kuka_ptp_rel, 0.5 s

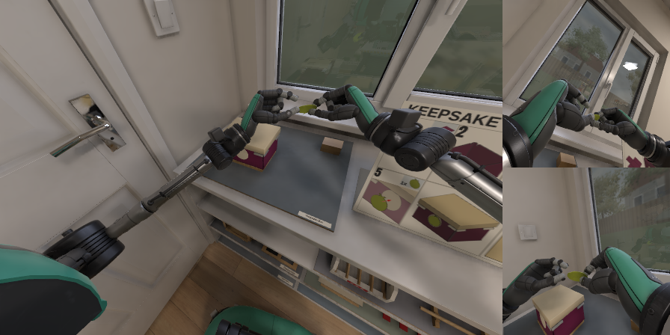R joints 58 45 -49 110 47 -14 60, 595 0 248, 26 88 -41, 80 4 60, 0, tips 15 42 124, 17 53 125, 6 45 63, -10 42 56, -22 42 51. L joints 35 40 -32 110 26 10 81, 577 51 266, 29 -96 4, -74 -25 -62, 5, tips 15 -32 125, 16 -61 125, 6 -44 75, -10 -40 66, -21 -39 60. Torso joints 174. Base. Camera 178 26 457, 65 24 -72, 28 -96 -6

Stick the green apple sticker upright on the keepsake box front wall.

L: PTP_REL {A1 -1.54, A2 2.91, A3 1.61, A4 1.85, A5 1.01, A6 0.63, A7 0.99}
L: GRIP(5.1)
